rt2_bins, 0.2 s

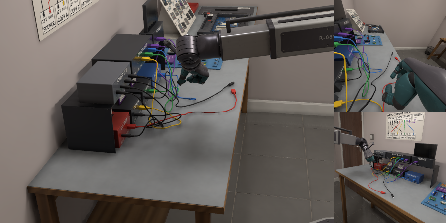R 676 61 150, 46 -14 -88, -36 -93 -4, 5, tips 17 31 104, 18 65 105, 6 36 86, -8 31 78, -18 32 70. Base. Camera 124 1388 777, 38 -80 -46, -91 -41 -4

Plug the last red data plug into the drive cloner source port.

0 117 94 118 128 127 106 242 128 128 128 128 128 128 128 128 128 128 128 128 128 128 128 128 128 128
